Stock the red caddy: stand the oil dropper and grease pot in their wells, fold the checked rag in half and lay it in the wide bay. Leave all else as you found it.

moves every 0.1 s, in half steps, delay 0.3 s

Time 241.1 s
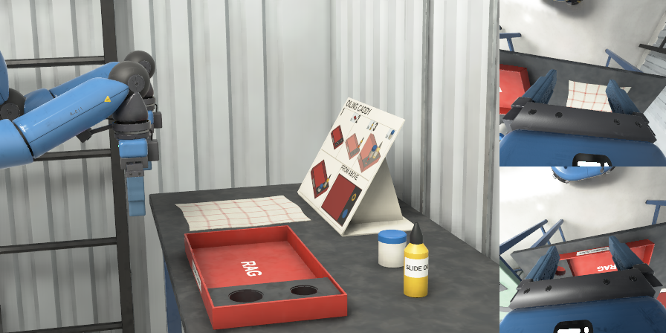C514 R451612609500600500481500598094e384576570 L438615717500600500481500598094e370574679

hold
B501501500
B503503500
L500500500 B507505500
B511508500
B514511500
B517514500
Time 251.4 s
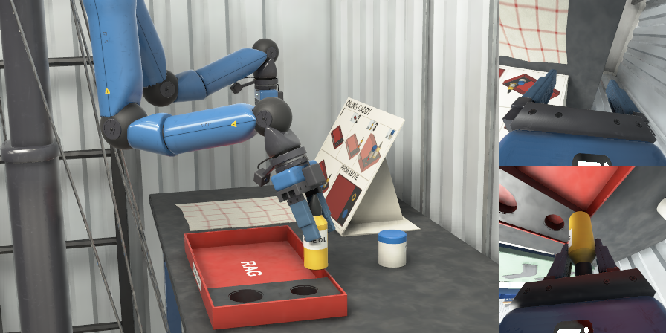C514 R536625601536590476555500584044e441579645 L511615804500600500481500598094e444574766

R494498489
R489498476
R485500460
R479502450
R480504452
R482508460
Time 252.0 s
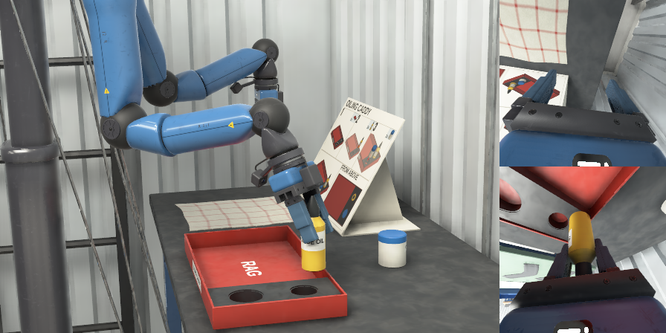C514 R534625597536590476555500584044e441579645 L511615805500600500481500598094e444574766

R487512473
R492514486
R497516495
R499520498
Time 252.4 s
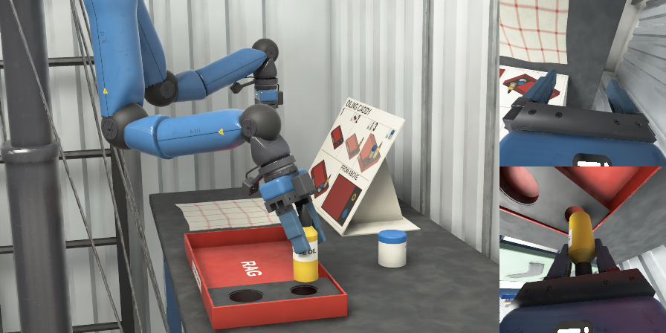C514 R530626587536590477555500584044e442579645 L511615804500600500481500598094e444574766

R500526500
R498532501
R498530501
R498524501
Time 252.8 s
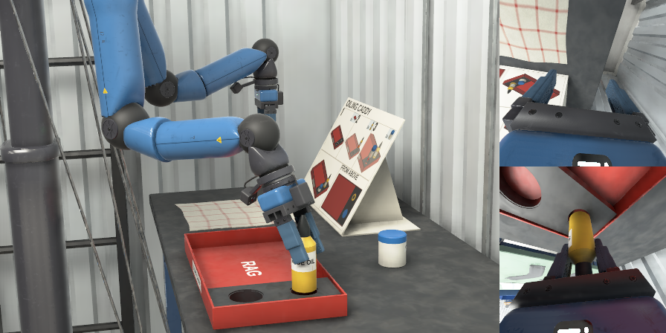C514 R530631586536590476555500584044e442578644 L511615805500600500481500598094e444574766

R500512500
hold
hold
hold
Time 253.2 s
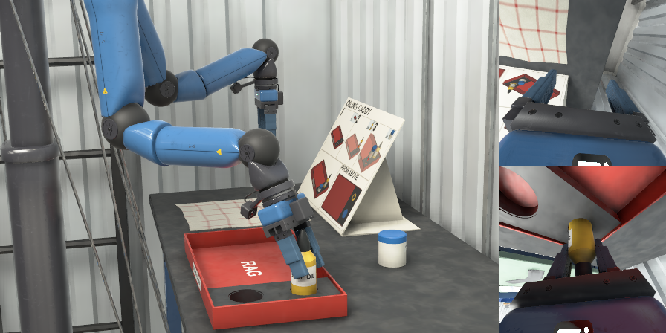C514 R530637586536590476555500584044e442578644 L511615804500600500481500598094e444574766

R498500501500500500518
hold
hold
hold
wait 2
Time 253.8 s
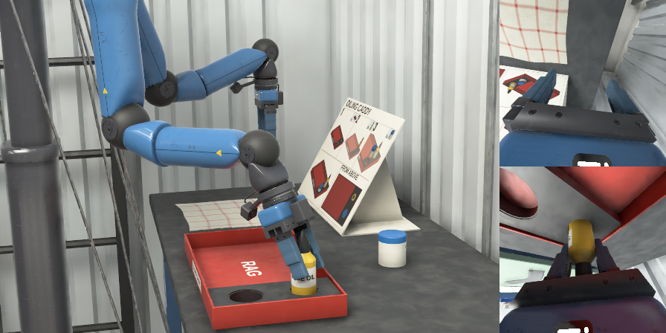C514 R530637586536590476555500584051e442578644 L511615804500600500481500598094e444574766

R498490501
R495474503
R489452506500500500506
R482426510
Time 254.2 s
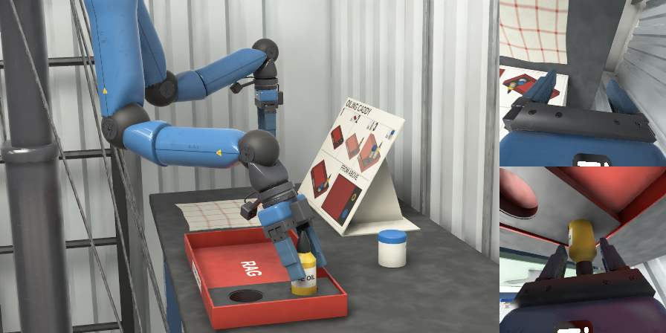C514 R529637586536590476555500584062e442578644 L511615805500600500481500598094e444574766

R485410522501498502517
R495410537500494504500
R515430556501486506530
R536462578502478508500
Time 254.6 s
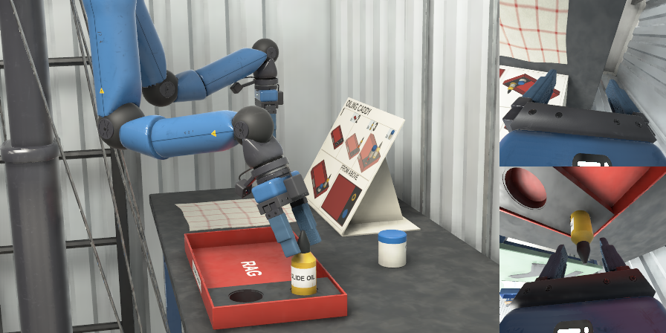C514 R527624588536590476555500584062e439579646 L511615804500600500481500598094e444574766

R550494591503474510508
R552518595503474510500
R551532593505472509500
R550540591505472509500
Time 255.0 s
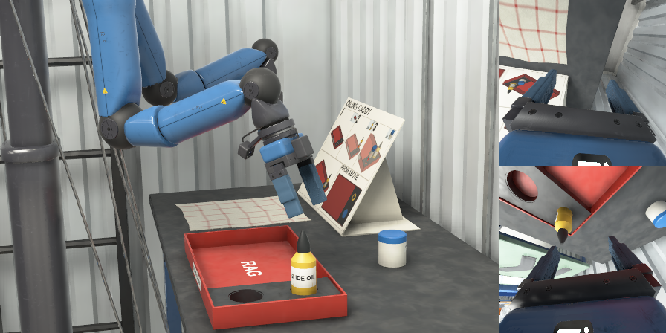C514 R531612602535592481544502590094e440579646 L511615805500600500481500598094e444574766

R550542591504474507500
R549542592502474508500
R547540588503474510500
R546538584504474507500
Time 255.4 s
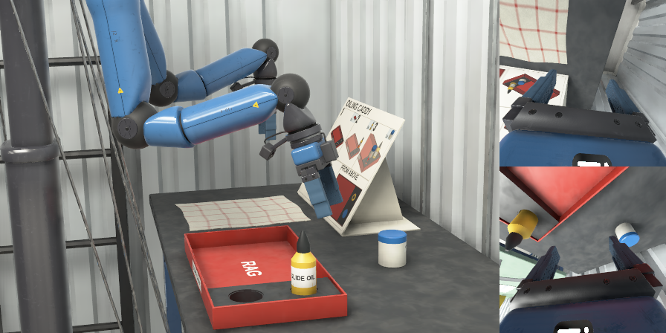C514 R543619622531595490525502597094e447578644 L511615805500600500481500598094e444574766

R539532570503480505500
R524522548503486505500
R515512526504492503500
R506504511502496499500
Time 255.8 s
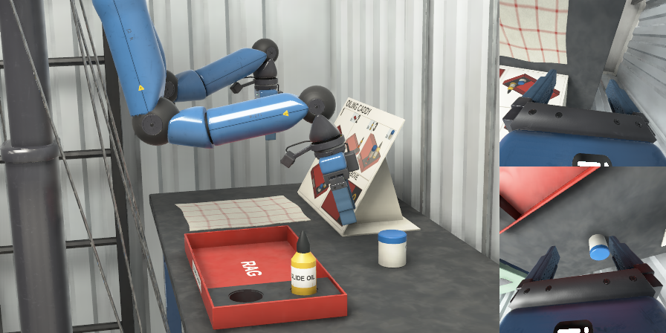C514 R553628641526596497507501600094e457577645 L511615805500600500481500598094e444574766

R502500504
hold
hold
hold
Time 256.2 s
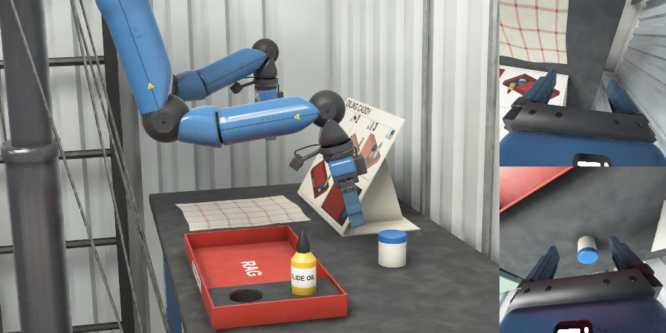C514 R556630646525597499501500600094e462576646 L511615805500600500481500598094e444574766

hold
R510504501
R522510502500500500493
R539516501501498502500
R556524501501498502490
